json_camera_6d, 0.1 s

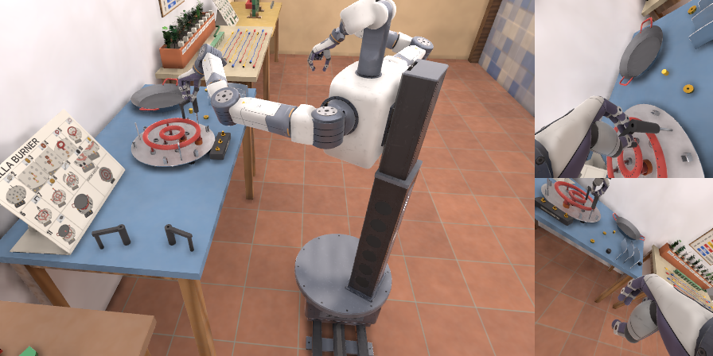R 242 -516 1597, 0 78 63, -97 -15 20, 34, tips 15 22 124, 24 71 125, 6 71 125, -10 40 66, -22 40 60. L -330 -339 1449, -18 89 41, 80 37 -46, 6, tips 15 -35 124, 24 -57 125, 7 -57 125, -10 -43 56, -22 -42 51. Base. Camera 819, -1 -78 -63
{"right": {"position": [0.242, -0.516, 1.597], "rotation": [-0.250, 0.607, -0.754, -0.968, -0.154, 0.197], "gripper": 0.034, "thumb": [0.015, 0.022, 0.124], "index": [0.024, 0.071, 0.125], "middle": [0.006, 0.071, 0.125], "ring": [-0.010, 0.040, 0.066], "little": [-0.022, 0.040, 0.060]}, "left": {"position": [-0.330, -0.339, 1.449], "rotation": [0.567, -0.247, 0.786, 0.804, 0.372, -0.464], "gripper": 0.006, "thumb": [0.015, -0.035, 0.124], "index": [0.024, -0.057, 0.125], "middle": [0.007, -0.057, 0.125], "ring": [-0.010, -0.043, 0.056], "little": [-0.022, -0.042, 0.051]}, "base": [0.000, 0.000, 0.000]}

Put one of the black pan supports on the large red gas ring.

{"right": {"position": [0.242, -0.516, 1.597], "rotation": [-0.250, 0.608, -0.754, -0.968, -0.154, 0.197], "gripper": 0.034, "thumb": [0.015, 0.022, 0.124], "index": [0.024, 0.072, 0.125], "middle": [0.006, 0.072, 0.125], "ring": [-0.010, 0.040, 0.066], "little": [-0.022, 0.040, 0.059]}, "left": {"position": [-0.330, -0.337, 1.451], "rotation": [0.567, -0.246, 0.786, 0.804, 0.373, -0.463], "gripper": 0.000, "thumb": [0.017, -0.058, 0.115], "index": [0.022, -0.046, 0.121], "middle": [0.006, -0.045, 0.119], "ring": [-0.011, -0.042, 0.056], "little": [-0.022, -0.042, 0.051]}, "base": [0.000, 0.000, 0.000]}
